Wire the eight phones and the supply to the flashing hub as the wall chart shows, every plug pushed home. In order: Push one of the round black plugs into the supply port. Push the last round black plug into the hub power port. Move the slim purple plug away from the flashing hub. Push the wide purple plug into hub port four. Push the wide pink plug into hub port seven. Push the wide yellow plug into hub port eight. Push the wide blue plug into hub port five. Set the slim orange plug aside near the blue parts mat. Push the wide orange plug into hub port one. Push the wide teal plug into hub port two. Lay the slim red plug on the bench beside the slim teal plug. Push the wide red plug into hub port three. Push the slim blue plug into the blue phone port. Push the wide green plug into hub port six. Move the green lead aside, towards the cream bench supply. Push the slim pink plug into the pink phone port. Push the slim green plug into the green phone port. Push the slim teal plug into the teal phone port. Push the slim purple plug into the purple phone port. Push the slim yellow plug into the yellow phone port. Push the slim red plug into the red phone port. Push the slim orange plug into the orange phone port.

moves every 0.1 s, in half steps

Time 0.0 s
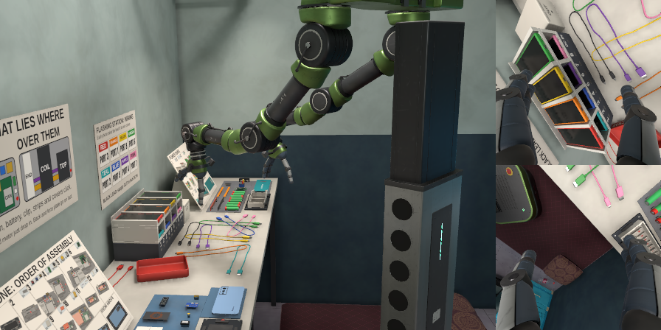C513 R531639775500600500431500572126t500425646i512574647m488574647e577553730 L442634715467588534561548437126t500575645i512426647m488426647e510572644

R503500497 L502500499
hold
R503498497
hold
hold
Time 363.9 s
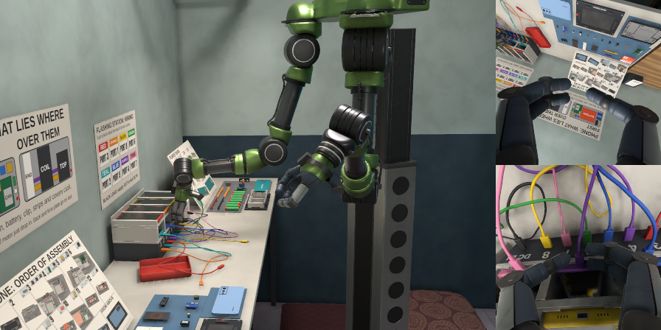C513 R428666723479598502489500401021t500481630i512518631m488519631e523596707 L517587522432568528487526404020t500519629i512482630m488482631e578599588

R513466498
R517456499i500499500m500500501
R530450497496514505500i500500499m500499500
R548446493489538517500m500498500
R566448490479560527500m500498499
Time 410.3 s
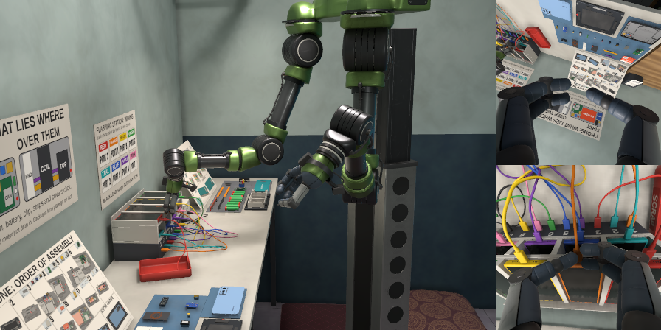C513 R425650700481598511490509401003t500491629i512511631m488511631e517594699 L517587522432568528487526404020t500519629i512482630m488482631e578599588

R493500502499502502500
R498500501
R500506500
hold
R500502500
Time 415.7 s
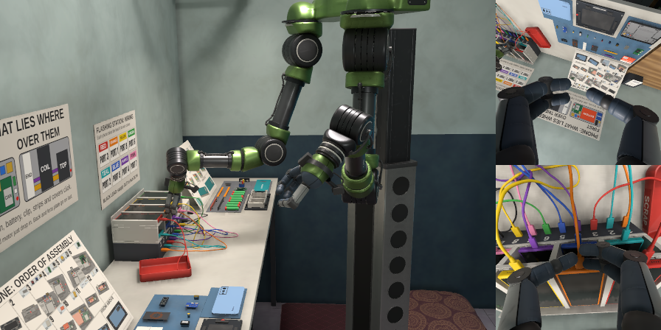C513 R426652700479598502489500401003t500490628i512509630m488513631e520595701 L517587522432568528487526404020t500519629i512482630m488482631e578599588

Rt500513491i500489493m500487493
Rt500505496i500497497m500494496
Rt500495500i500505499m500502499
Rt500491502i500508500m500505500
Rt500491502i500508501m500505500
Rm500505501
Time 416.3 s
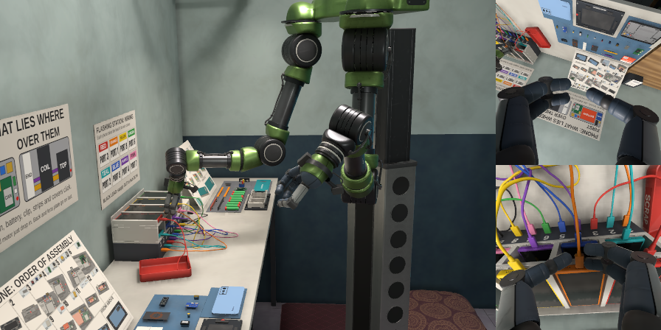C513 R426652700479598502489500401017t500482629i512517630m488515630e519595701 L517587522432568528487526404020t500519629i512482630m488482631e578599588

Rt500498500i500502500
R500500500m500504501
R502492499t500501500m500504501
R509480498
R513466498m500503501
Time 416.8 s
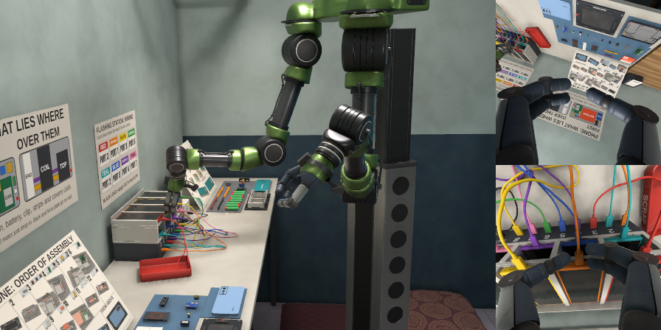C513 R426650700479598502489500401020t500481629i512518630m488519631e520595701 L517587522432568528487526404020t500519629i512482630m488482631e578599588

R518456497m500500501
R533450508499500502500t500491500i500509500m500508500
R559448526502498509500t500482505i500518505m500515504
R582448546502498515500t500476514i500520513m500519512
R600452557501500517500t500482513i500514512m500513511
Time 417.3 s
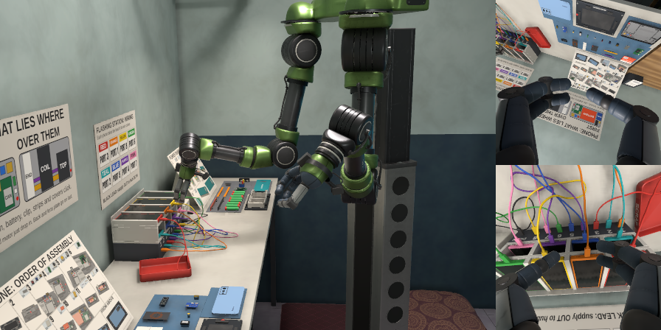C513 R437638704473596503490500401058t500461639i512536639m488536639e531598703 L517587522432568528487526404020t500519629i512482630m488482631e578599588

R595460553502500515500m500506508
R577472544501502511500i500505504m500505504
R550482528502502507500t500500501
R528492517501502504500
R514496508
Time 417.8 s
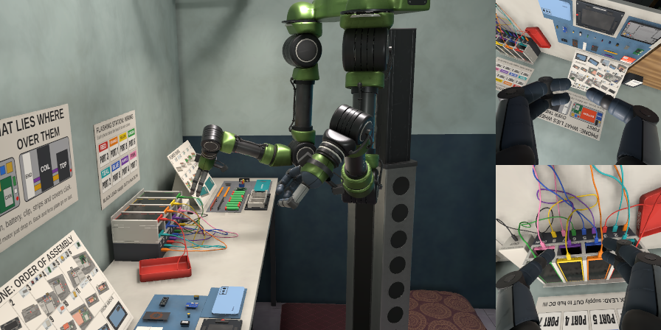C513 R450632711466594504489500401070t500456644i512543645m488543645e549600708 L517587522432568528487526404020t500519629i512482630m488482631e578599588

R507500506
hold
hold
hold
hold
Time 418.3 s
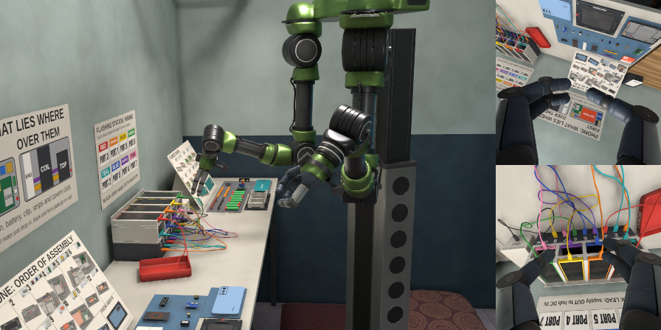C513 R451632712466594504489500401070t500456644i512543645m488543645e550600708 L517587522432568528487526404020t500519629i512482630m488482631e578599588

hold
hold
hold
hold
hold
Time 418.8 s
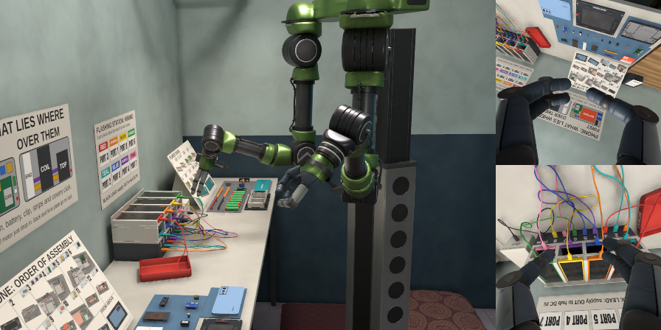C513 R451632712466594504489500401070t500456644i512543645m488543645e550600708 L517587522432568528487526404020t500519629i512482630m488482631e578599588

done
